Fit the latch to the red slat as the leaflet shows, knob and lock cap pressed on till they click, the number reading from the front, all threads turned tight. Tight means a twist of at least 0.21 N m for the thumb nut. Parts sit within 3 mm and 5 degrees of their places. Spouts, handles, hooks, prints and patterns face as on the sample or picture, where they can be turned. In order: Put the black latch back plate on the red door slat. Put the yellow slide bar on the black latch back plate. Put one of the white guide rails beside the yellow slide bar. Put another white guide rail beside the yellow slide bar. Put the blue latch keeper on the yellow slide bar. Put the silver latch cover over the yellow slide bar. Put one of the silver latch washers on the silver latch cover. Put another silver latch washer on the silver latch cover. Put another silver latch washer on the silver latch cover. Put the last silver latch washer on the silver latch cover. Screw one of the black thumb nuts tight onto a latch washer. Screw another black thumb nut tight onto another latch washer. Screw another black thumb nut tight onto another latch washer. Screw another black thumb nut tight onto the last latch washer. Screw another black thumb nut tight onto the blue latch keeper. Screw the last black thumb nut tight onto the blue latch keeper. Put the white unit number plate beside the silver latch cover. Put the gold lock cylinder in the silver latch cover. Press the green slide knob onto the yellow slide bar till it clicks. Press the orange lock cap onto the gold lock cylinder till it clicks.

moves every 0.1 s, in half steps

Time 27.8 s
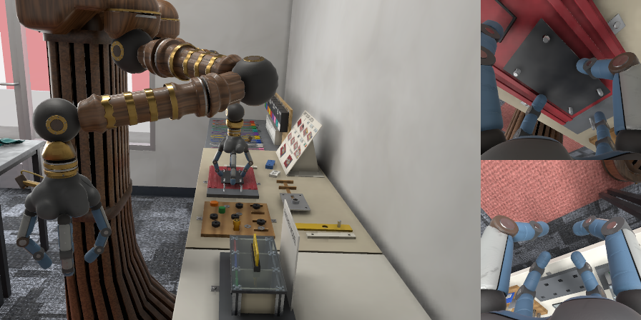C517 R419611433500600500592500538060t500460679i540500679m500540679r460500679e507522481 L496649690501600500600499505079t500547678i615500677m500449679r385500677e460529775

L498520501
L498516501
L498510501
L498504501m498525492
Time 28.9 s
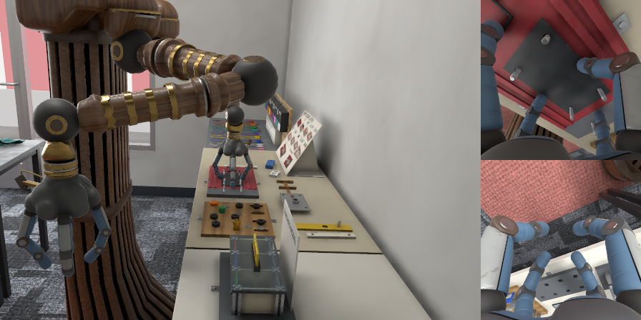C517 R419611433500600500592500538060t500460679i540500679m500540679r460500679e507522481 L496651690500600500600500505079t500548679i615500677m501449678r385500677e460532774

L500502502t500505500i502500499m500496500r498500499
Lt500513501i514500493m500489501r487500493
Lt500520500i521500489m500481501r479500489
Lt500521499i520500488m499481500r482500490
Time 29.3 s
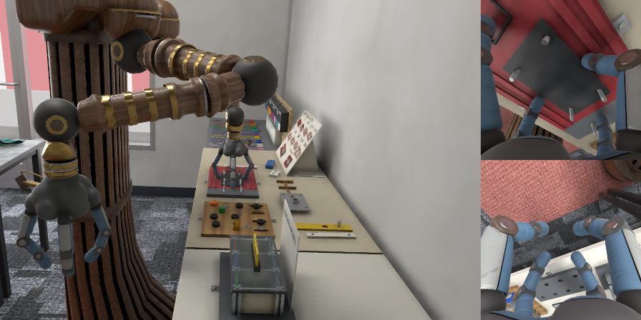C517 R419611433500600500592500538060t500460679i540500679m500540679r460500679e507522481 L496652690501600500600499505101t500561679i628500671m501440679r373500671e460532774

Lt500508500i515500489m499486500r484500489
Lt500506501i509500492m499488500r489500491
L500500500i510500491m500489501r491500493
L498494501t500506501m500488501r495500496
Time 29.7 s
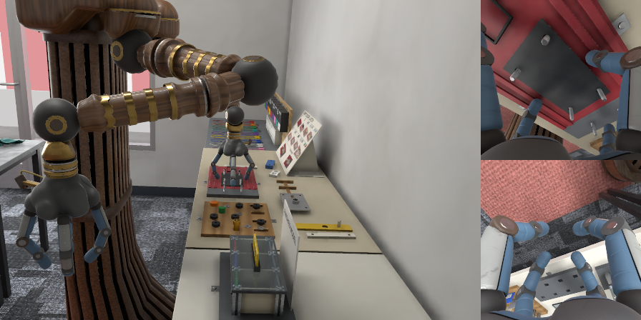C517 R419611433500600500592500538060t500460679i540500679m500540679r460500679e507522481 L496651690500600500600500505110t500564678i639500663m500435678r357500659e460532774

L498486501t500507501i508500493
L498484501t500502501i505500496m500490501
L498484500t500498500i505500496m500504500e506484501
L498490500i501500499m500508500
